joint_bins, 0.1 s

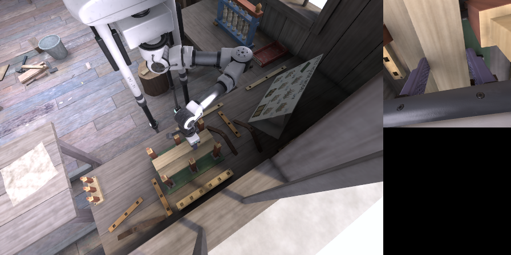R joints -60 90 94 138 99 87 11, 578 -51 142, 9 1 -100, -100 0 -9, 58. Torso joints 667. Base. Camera 867 -170 956, -40 18 -90, 52 85 -6

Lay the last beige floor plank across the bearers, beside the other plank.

128 128 128 129 128 128 127 111 128 128 128 128
